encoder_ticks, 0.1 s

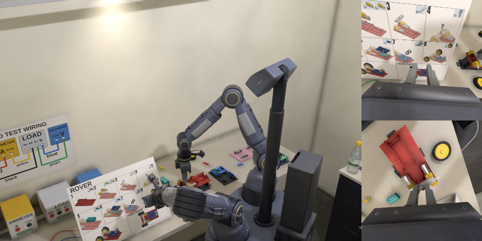R joints -35 40 -11 106 -16 45 -6, 414 -44 109, 0 0 -100, -69 72 0, 16. L joints 92 30 84 140 -121 12 -116, 415 230 169, 70 -32 -64, -41 -91 1, 23. Torso joints 516. Base. Camera -422 1185 1232, 50 -72 -47, -83 -56 -1
1655,2499,1918,3253,1870,2560,1975,16,3099,2385,3003,3636,671,2189,732,23,516,0,0,2048

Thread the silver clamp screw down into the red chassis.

1705,2491,1986,3255,1810,2572,1725,16,3100,2383,3004,3636,672,2187,732,23,516,0,0,2048
